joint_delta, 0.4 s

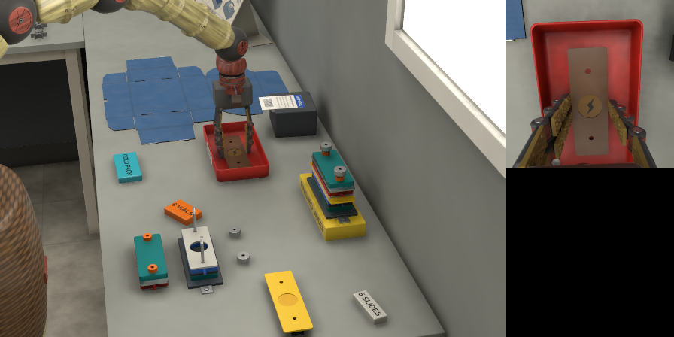R joints -36 59 21 49 0 50 -54, 660 454 25, 1 0 -100, 100 0 1, 55. Torso joints 292. Base. Camera 361 -1373 1059, 16 84 -51, 98 -19 -1

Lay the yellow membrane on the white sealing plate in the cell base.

R500500500500500499500515 B500500500
